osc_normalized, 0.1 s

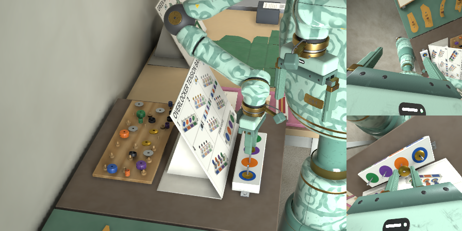R 171 -175 96, 0 0 -100, 92 39 0, 31. L 389 133 467, 0 0 -100, 0 -100 0, 110. Base. Camera 1264 729 1080, -56 -64 -53, -75 66 -1

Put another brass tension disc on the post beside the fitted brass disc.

[-0.011, -0.003, -0.012, 0.000, 0.000, 0.000, 0.60, 0.000, 0.000, 0.000, 0.000, 0.000, 0.000, -1.00, 0.000, 0.000, 0.000]
